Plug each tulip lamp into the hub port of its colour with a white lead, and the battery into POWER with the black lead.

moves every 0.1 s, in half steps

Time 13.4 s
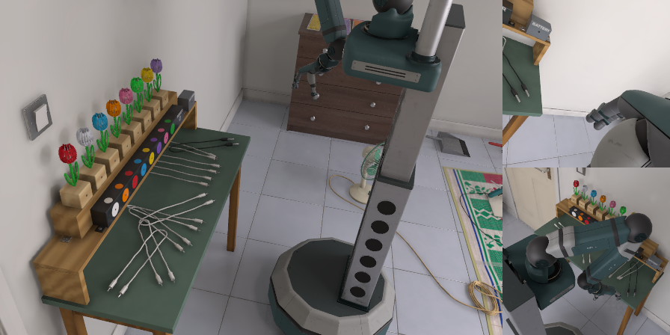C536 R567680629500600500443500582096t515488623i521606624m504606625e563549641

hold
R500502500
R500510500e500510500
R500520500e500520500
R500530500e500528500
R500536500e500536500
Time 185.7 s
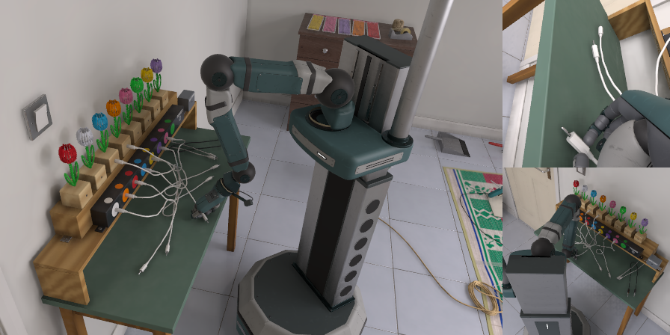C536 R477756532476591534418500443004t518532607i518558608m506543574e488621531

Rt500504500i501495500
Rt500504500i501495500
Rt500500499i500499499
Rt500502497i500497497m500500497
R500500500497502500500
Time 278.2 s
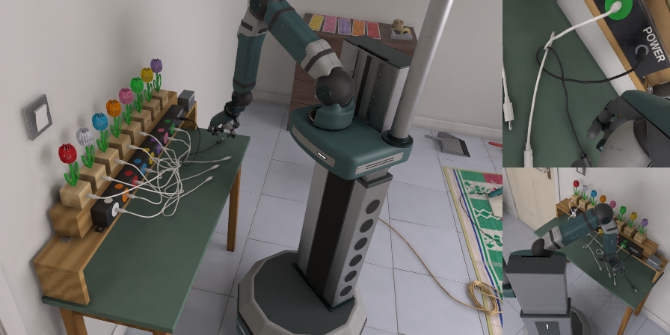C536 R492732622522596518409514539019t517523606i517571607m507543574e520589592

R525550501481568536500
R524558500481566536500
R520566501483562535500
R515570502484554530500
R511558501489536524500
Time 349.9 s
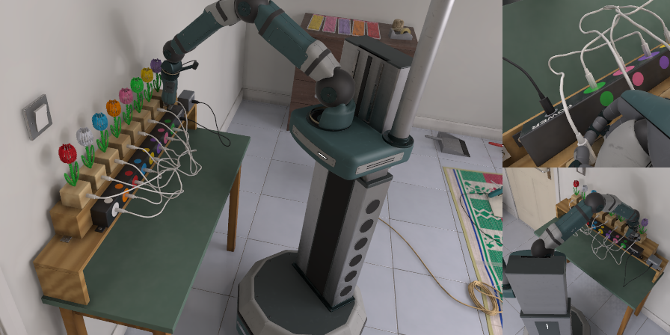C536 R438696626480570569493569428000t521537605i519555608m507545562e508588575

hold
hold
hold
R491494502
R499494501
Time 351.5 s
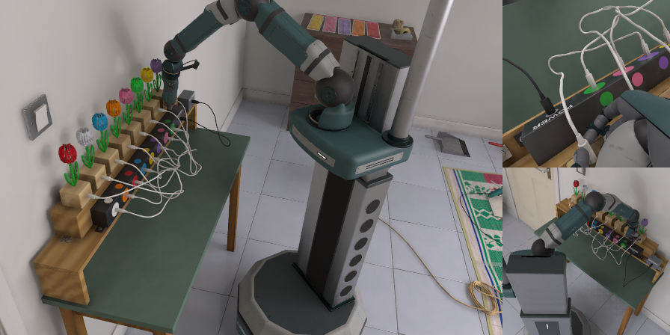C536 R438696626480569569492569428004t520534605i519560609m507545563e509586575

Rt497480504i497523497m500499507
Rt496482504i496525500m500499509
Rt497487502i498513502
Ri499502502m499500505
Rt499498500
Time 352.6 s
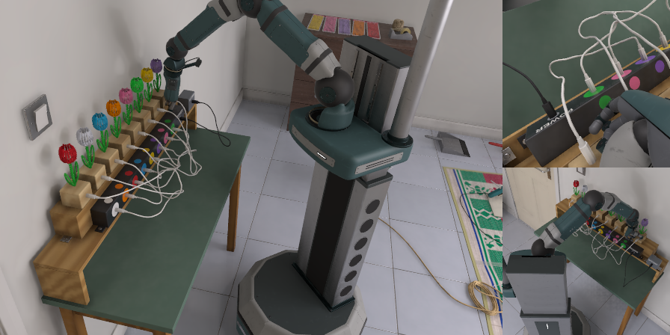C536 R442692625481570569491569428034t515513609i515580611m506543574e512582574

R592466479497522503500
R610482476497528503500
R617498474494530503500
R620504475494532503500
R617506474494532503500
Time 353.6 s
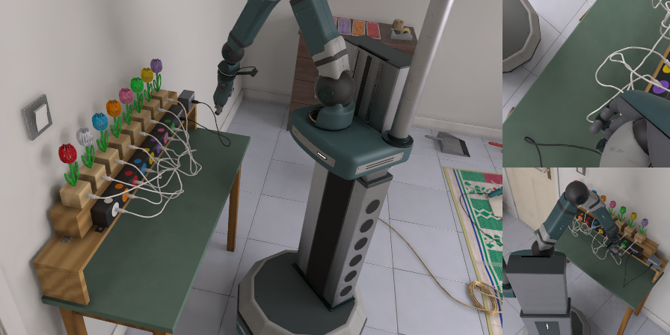C536 R492689614508573568456564437034t515513609i515580611m506543574e537559567

hold
hold
hold
hold
hold
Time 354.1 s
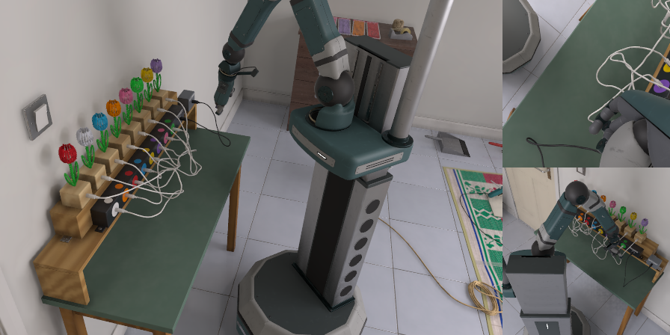C536 R493689614509573567456564437034t515513609i515580611m506543574e537559567

hold
hold
hold
hold
hold
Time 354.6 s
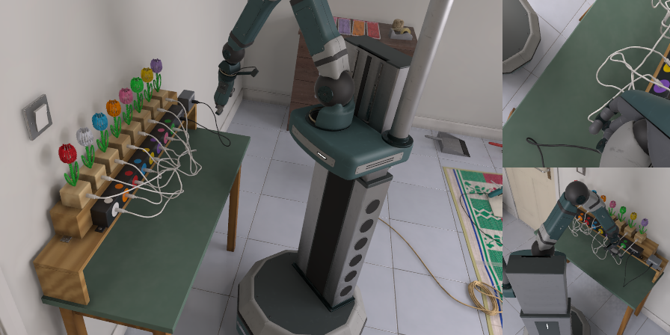C536 R493689614509573567456564437034t515513609i515580611m506543574e537559567

done
